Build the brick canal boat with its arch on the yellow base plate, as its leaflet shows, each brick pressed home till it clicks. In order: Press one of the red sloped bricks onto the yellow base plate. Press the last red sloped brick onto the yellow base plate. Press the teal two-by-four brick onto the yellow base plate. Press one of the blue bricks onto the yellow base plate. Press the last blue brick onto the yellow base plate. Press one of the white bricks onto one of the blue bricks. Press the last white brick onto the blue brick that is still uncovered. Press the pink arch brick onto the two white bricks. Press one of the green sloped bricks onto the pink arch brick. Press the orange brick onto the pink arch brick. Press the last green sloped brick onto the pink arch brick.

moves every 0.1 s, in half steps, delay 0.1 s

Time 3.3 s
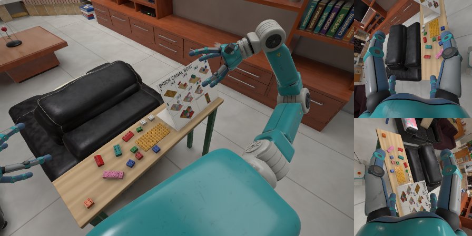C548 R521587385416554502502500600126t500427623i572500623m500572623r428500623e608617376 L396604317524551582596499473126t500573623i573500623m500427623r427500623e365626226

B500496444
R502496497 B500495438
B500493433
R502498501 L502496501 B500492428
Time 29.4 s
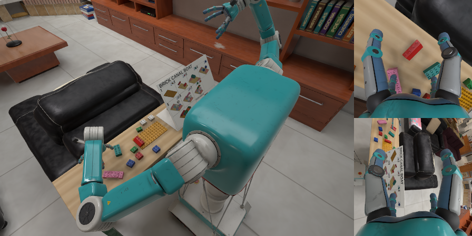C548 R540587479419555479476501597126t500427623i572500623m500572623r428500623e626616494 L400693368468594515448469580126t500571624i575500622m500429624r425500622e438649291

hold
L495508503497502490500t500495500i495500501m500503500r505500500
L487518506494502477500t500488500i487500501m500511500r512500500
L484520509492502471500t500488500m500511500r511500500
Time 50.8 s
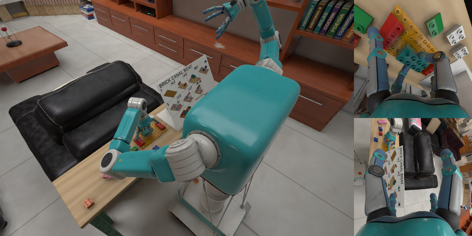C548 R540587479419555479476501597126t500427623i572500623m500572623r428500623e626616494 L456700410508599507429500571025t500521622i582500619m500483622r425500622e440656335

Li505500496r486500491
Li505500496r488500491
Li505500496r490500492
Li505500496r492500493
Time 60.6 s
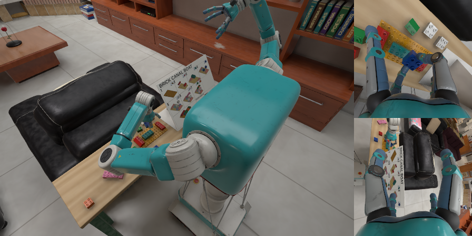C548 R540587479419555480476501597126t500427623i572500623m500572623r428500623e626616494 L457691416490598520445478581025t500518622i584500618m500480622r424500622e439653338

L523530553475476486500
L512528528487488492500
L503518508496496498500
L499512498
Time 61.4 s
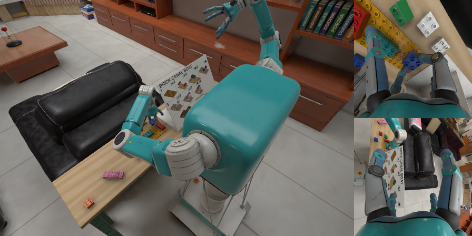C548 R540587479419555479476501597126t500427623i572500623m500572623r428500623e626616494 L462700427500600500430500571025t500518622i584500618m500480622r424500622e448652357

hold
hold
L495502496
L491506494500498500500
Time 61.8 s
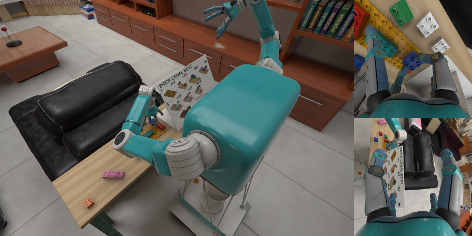C548 R540587479419555479476501597126t500427623i572500623m500572623r428500623e626616494 L462700427500600500430500571025t500518622i584500618m500480622r424500622e448652357

L494514495
L500516500
L504514502
L504510502
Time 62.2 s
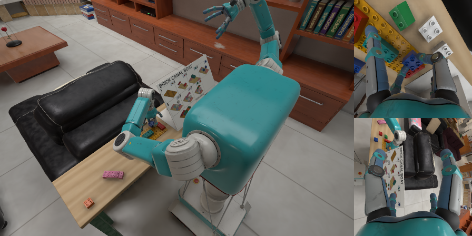C548 R540587479419555479476501597126t500427623i572500623m500572623r428500623e626616494 L461703427500600499429501571025t500518622i584500618m500480622r424500622e448653356

L503508500
L502504499
L500500500
L500500500
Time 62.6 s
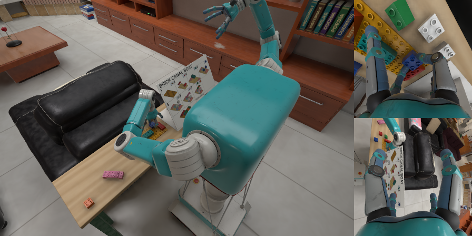C548 R540587479419555479476501597126t500427623i572500623m500572623r428500623e626616494 L461706427500600499429501571025t500518622i584500618m500480622r424500622e449654356

L502500499
L502502499
hold
L500502500
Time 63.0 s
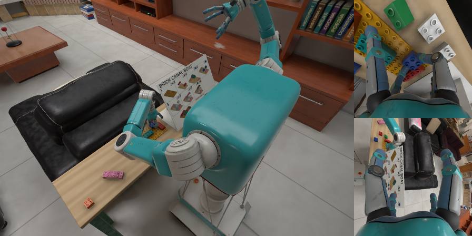C548 R540587479419555479476501597126t500427623i572500623m500572623r428500623e626616494 L461707427500600500429500571025t500518622i584500618m500480622r424500622e449654356

L499508498
L499514498
L500518497
L500518497
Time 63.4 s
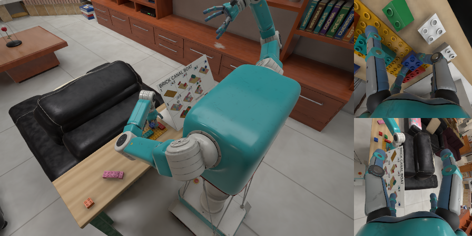C548 R541587479419555479476501597126t500427623i572500623m500572623r428500623e626616494 L461708427500600500429500571025t500518622i584500618m500479622r424500622e450655356

L500518497
hold
L500510497
L500504497
L500502497
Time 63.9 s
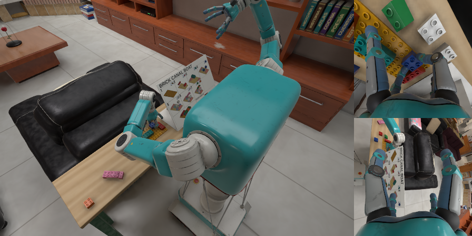C548 R541587479419555479476501597126t500427623i572500623m500572623r428500623e626616494 L461708427500600500430500571025t500517622i584500618m500479622r424500622e450655356

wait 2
L500502497t500487494m500519491
L500500497t500499500m500501500
L500496497t500501500m500499500
L500490497t500502500m500498500
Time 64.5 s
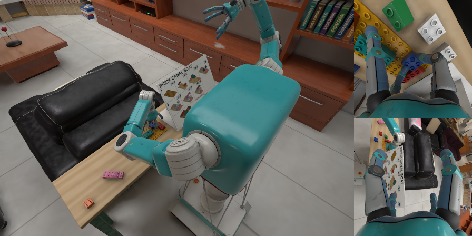C548 R541587479419555479476501597126t500427623i572500623m500572623r428500623e626616494 L461708427500600500430500571026t500518623i584500618m500479622r424500622e449655356

L498472497t500503499m500497499
L491452494t500509500i504500498m500493500r494500497
L471448479t500509500i505500496r488500493
L454456456503500500500i509500493m500495501r485500490
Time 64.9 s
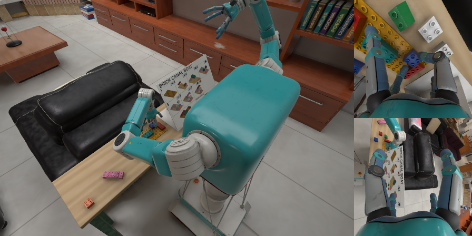C548 R540587479419555479476501597126t500427623i572500623m500572623r428500623e626616494 L460702426500600500429500571034t500523622i584500618m500475622r423500621e448653355

L471470432515500507500i509500493r489500493
L504480416528500515500i508500494r491500493e470532389
L530486408535500519500t500501500r494500495
L545488407534498517500
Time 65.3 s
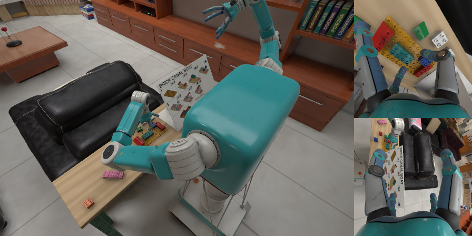C548 R540587479419555479476501597126t500427623i572500623m500572623r428500623e626616494 L455696414495599511430489570046t500530623i593500611m500470623r408500612e440654339

L549488409515498507500i501500499r497500498
L548486415493500493500e494496450
L541488427482500486500e484478470
L534490437485500486500e489482474
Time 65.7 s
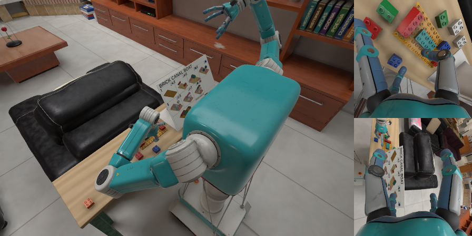C548 R540587479419555479476501597126t500427623i572500623m500572623r428500623e626616494 L464693394489597523430477567047t500530623i595500609m500470623r403500608e439658319

L524492451491500491500i502500498e495494476
L517494466495500496500
L512494482
hold
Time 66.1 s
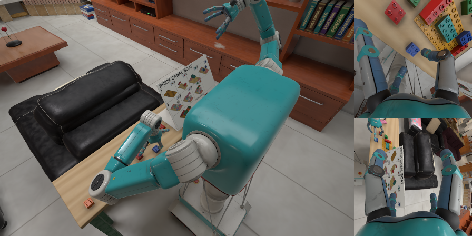C548 R540587479419555479476501597126t500427623i572500623m500572623r428500623e626616494 L470692383496599516428486568047t500530623i595500610m500470623r404500609e437656314

hold
L500498500
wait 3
L500498500
hold
hold
Lt500500501m500499500
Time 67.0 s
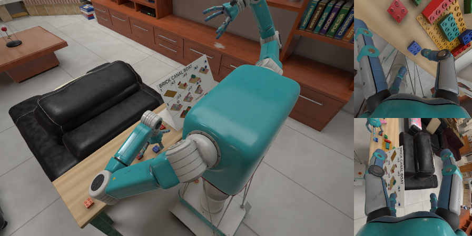C548 R540587479419555479476501597126t500427623i572500623m500572623r428500623e626616494 L470692383496599515428487568047t500530623i595500610m500470623r404500609e437656314

Lt500505502i499500500m500494502r503500502
Lt500518504i492500506m500481504r510500507
Lt500531502i484500510m500468502r517500511
Lt500535498i482500510m500464498r519500511
Lt500524497i487500506m500473496r515500508
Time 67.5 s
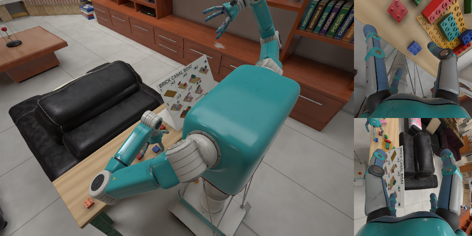C548 R540587479419555479476501597126t500427623i572500623m500572623r428500623e626616494 L470692383496599515428487568079t500547627i586500617m500454627r412500615e437656314

Lt500513498i494500502
Lt500507498i500500499r504500502
Li503500498
L500498500t500497499i500500497m500503500r505500501
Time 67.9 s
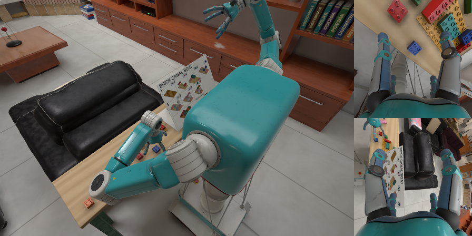C548 R540587479419555479476501597126t500427623i572500623m500572623r428500623e626616494 L470692383496599515428487568126t500573623i569500626m500428623r427500623e437656314

L499510506497500495500t500487500i492500497m500512500r513500500
L499522513490500490500t500487500m500512500
L499532516485500486500t500489500m500511500r511500500
L497536517483502483500t500493500i492500499m500511500r511500500
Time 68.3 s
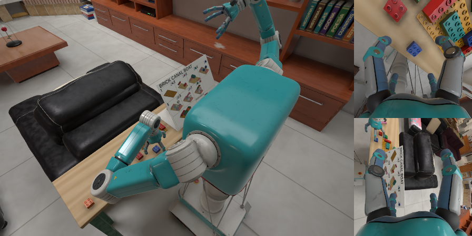C548 R540587479419555479476501597126t500427623i572500623m500572623r428500623e626616494 L470696384501599510428494569109t500561623i561500624m500439623r439500623e438657315

L498540511487502485500t500495500i489500500m500511500r512500500
L499540506490500490500t500495500i489500500m500511500r511500500
L501534502t500495500i489500500m500511500r511500500
L500524500t500493500i489500500m500511500r512500500
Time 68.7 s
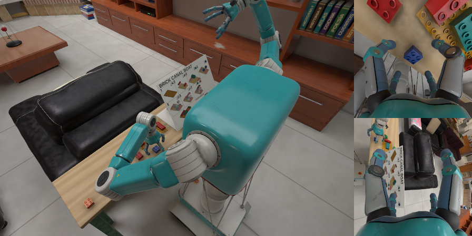C548 R540587479419555479476501597126t500427623i572500623m500572623r428500623e626616494 L470706386511599500428508569090t500554623i550500623m500451623r451500623e440659318

L499512498t500492500i489500500m500512500r512500500
L500502500t500491500i488500500m500512500r512500500
Lt500492500i488500500m500511500r505500500
Lt500490500i495500500m500506500r505500500
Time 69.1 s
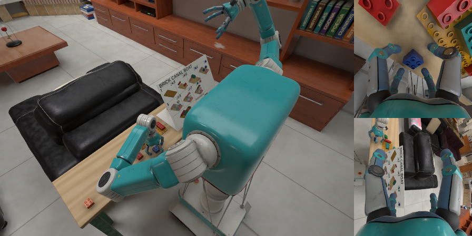C548 R540587479419555479476501597126t500427623i572500623m500572623r428500623e626616494 L470708386511599500428507569067t500545623i538500624m500464624r464500623e440661318

L502496499t500488500i494500500m500504500r504500500
Lt500498500i495500499m500505499r505500499
Lt500491498i482500495m500517495r518500495
L502496499t500497499i498500499m500502499r502500499
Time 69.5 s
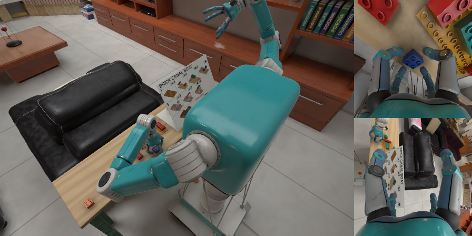C548 R540587479419555479476501597126t500427623i572500623m500572623r428500623e626616494 L470708387511599501428507569052t500535623i532500623m500469623r468500623e440661318

Lt500489497i489500496m500510496r511500496
Lt500499501i507500502m500492502r493500502
Lm500493502
hold
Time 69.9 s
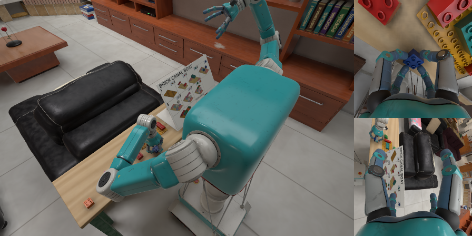C548 R540587479419555479476501597126t500427623i572500623m500572623r428500623e626616494 L470708386511599500428507569039t500528622i524500621m500476621r476500621e440661318

Lt500494500i494500501m500506501r506500501
Lt500488500i489500500m500511500r511500500
Lt500488500i488500500m500512500r512500500
Lt500488500i488500500m500513500r512500500
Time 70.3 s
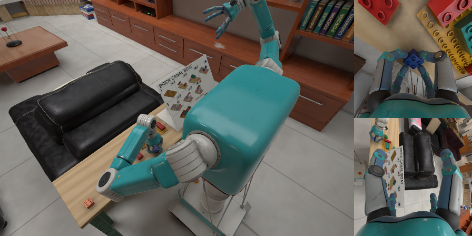C548 R540587479419555479476501597126t500427623i572500623m500572623r428500623e626616494 L470708386511599501428507569031t500522623i522500623m500478623r478500623e440661318

Lt500497498i494500497m500506497r506500497
Lt500487493i480500489m500520489r519500489
Lt500478485i469500477m500531477r531500478
Lt500475484i466500475m500534475r534500475
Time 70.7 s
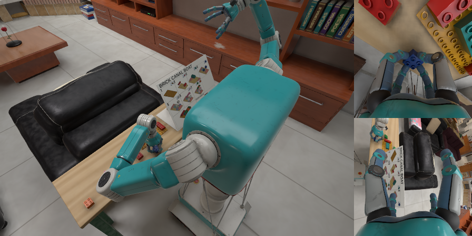C548 R540587479419555479476501597126t500427623i572500623m500572623r428500623e626616494 L470708386511599500428507569026t500520623i520500623m500480623r480500623e440661318

L502484499t500476485m500533476r533500477
L502460499i467500477
L503444515507500507500
L507442544523500518500
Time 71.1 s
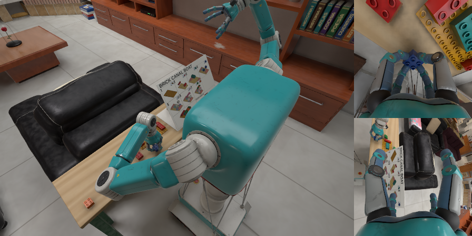C548 R540587479419555479476501597126t500427623i572500623m500572623r428500623e626616494 L470703387510599501428506569025t500519623i519500623m500481623r481500622e440660319

L512448572527502520500
L514464593511504509500
L512482600493504493500
L509500589478504483500
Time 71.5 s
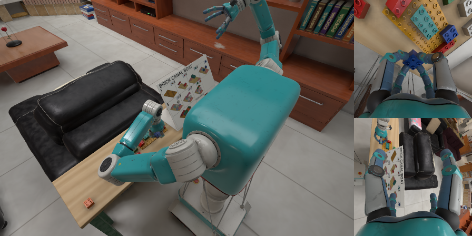C548 R541587479419555479476501597126t500427623i572500623m500572623r428500623e626616494 L472695404501599513430492571025t500519623i519500623m500481623r481500622e439657331

L507514561477502482500e517474579
L504524529e504480537
L500524507
L500512497500500500500
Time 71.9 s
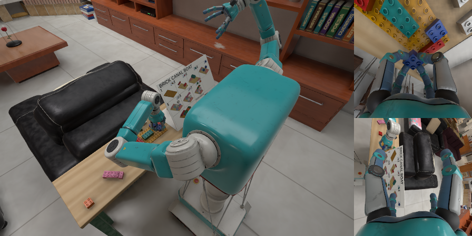C548 R540587479419555479476501597126t500427623i572500623m500572623r428500623e626616494 L473699415511599500431507572025t500519623i519500623m500481623r481500622e443653347

hold
hold
hold
Li496500497r503500497
Li511500502r489500502
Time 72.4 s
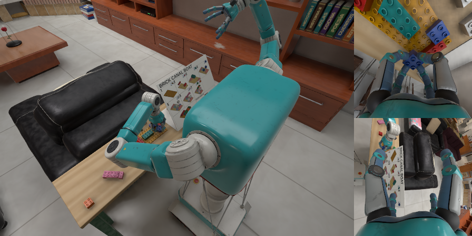C548 R540587479419555479476501597126t500427623i572500623m500572623r428500623e626616494 L473700415511599500431508572025t500519623i519500623m500481623r481500622e443653347

Li512500503r488500503
Li515500503r485500503
Li513500502r487500502
Li510500500r490500500
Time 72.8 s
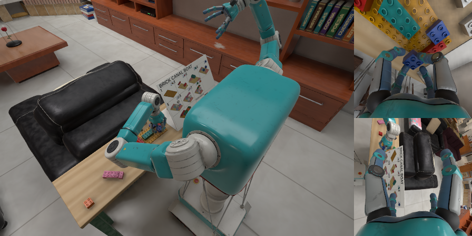C548 R540587479419555479476501597126t500427623i572500623m500572623r428500623e626616494 L473700415511599500431508572025t500519623i532500626m500481623r468500625e443653347

Li509500499r491500499
hold
hold
hold
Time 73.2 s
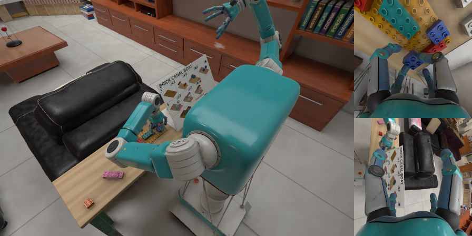C548 R540587479419555479476501597126t500427623i572500623m500572623r428500623e626616494 L473700415511599500431508572025t500519623i542500625m500481623r458500625e443653347

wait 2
L496500501501500502500
L494506502502498506500
L496512501
L500514500
